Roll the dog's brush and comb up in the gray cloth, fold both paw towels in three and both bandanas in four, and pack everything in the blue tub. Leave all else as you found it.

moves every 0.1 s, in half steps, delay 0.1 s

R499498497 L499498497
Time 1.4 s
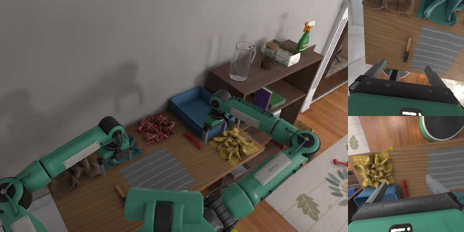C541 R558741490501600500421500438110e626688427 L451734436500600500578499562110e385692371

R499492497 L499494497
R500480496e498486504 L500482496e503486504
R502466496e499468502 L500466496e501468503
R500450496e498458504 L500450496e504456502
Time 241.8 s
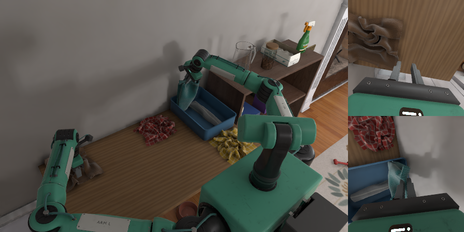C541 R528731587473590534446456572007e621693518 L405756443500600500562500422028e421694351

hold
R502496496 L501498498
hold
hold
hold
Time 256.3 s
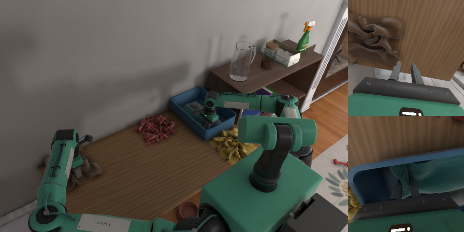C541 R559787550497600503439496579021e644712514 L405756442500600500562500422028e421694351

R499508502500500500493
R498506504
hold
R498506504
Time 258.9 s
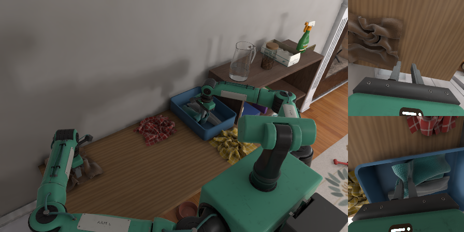C541 R551768559493599509439489579012e640707515 L405756443500600500562500422028e421694351

R481452524506500505500
R482450522504502505500
R484448519504502505500
R486446515507500504500
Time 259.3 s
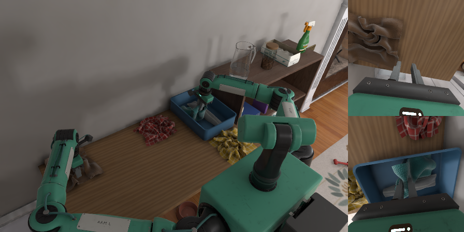C541 R548760563490599512440484578012e637703516 L405756443500600500562500422028e421694351

R490446511507498504500
R494442508505496503500
R495438504505494503500
R495432502506490501500e489472503
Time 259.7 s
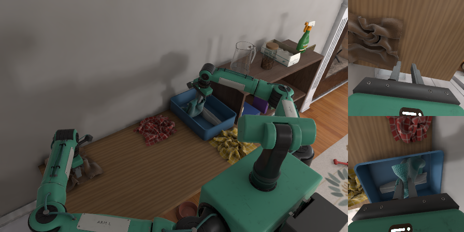C541 R545748567488598516439480577012e635699517 L405756443500600500562500422028e421694351

R494426499506488501500e487468503
R494422499506488501500e485468503
R495420497506488501500
R493420496507488499500
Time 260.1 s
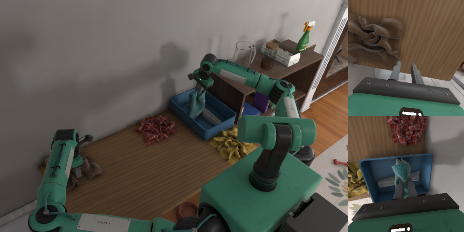C541 R543733567486597519434476571011e634693517 L405756443500600500562500422028e421694351

R493424496507488499500
R491430495506486501500
R491440495506486501500
R492450494506486501500
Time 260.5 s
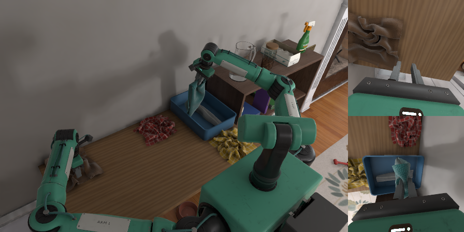C541 R541717567484596522428473564011e632688517 L404756443500600500562500422028e421693351

R491466491505484498500
R492480489505480498500 L501498498
R489490486503472495500e489488499
R490494479502466492500e487488500
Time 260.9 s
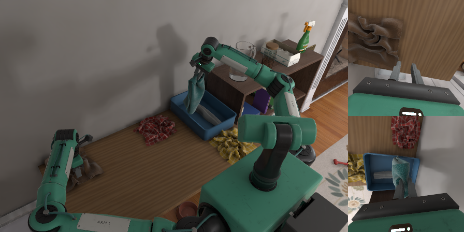C541 R539710566482596523421472554011e631685517 L404756443500600500562500422028e421693351

R488494471500464491500
R485496463500462491500
R484498456500462491500
R484498452500462491500
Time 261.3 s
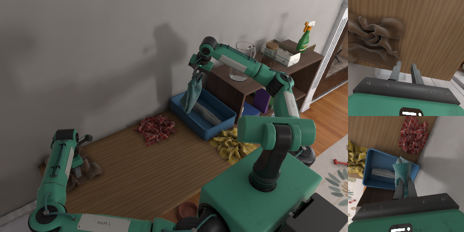C541 R536709560482596519408476532011e629683517 L404756443500600500562500422028e421694351

R483496446501462489500
R482496443501462489500
R481496441500462491500
R481496436498462490500
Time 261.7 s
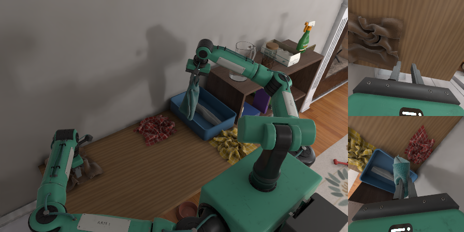C541 R533709550484598515402483506011e626683517 L404756443500600500562500422028e421694351

R482498435498462490500
R482498435500462491500e475488501
R482498435500462491500
R482496435500462491500
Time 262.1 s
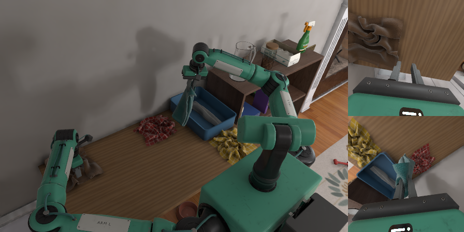C541 R529709538487599511402489483011e623682517 L404756443500600500562500422028e421694351

R484498435500462491500
R486498436501462489500
R486498439501462489500
R487498442498462490500
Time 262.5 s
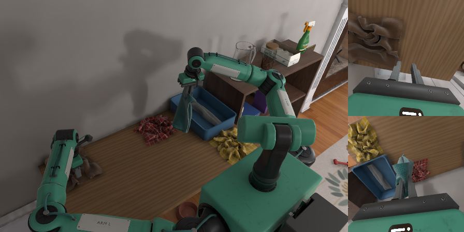C541 R525709523491599508411496454011e618681517 L404756443500600500562500422028e421694351

R489498443499462493500
R490498445500462496500e481484497
R491500444499462497500e487474495
R491500444499462497500e484482496
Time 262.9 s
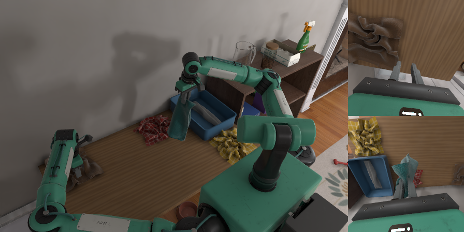C541 R522709511495600506427501432011e613679517 L404756443500600500562500422028e421694351

R492502442499462497500e479496498
R492504442499462497500e476502499
R492506442499460497500e476504499
R493508440499460497500e476504499
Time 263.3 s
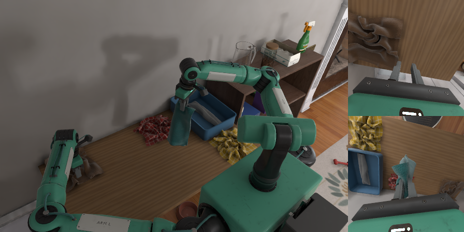C541 R520709499495600505448501415011e610676516 L404756442500600500562500422028e421694351

R494508441499462497500
R495506439499462497500
R494508441499460497500
R496510442499460497500
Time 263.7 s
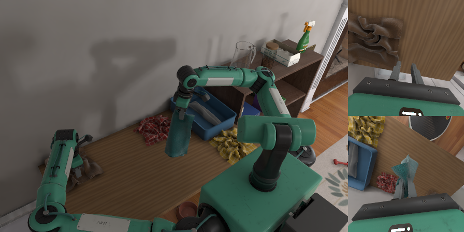C541 R518711488496600503470502405011e605677516 L404756443500600500562500422028e421694351

R496512442499462497500
R497512445499462497500
R499512445499460497500
R500512448499460497500
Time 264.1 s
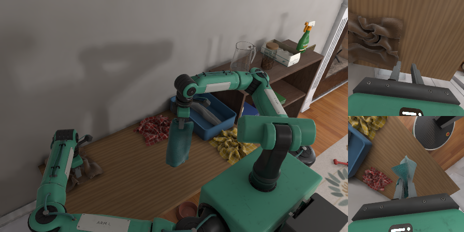C541 R517714475498600502501502400011e598678515 L404756443500600500562500422028e421694351

R501512451499460497500
R501514454499462497500
R502516456499462497500e473510495
R503516459496462498500e478510495
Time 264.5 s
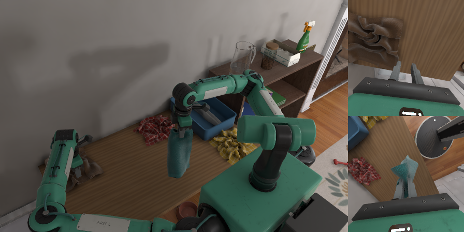C541 R516717464499600501529501404011e592680514 L404756442500600500562500422028e421694351

R504518462496468498500
R505522464496474498500
R505528469496480498500
R505534469496482498500
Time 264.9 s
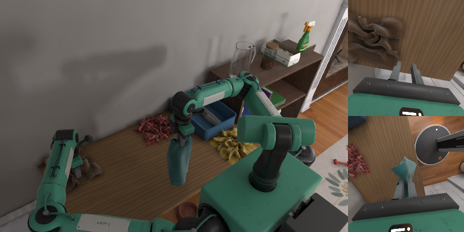C541 R516720457501600499548499412011e588682512 L404756442500600500562500422028e421694351

R506538471496484498500
R507538474496484498500
R507532481496488498500
R506520488498492499500
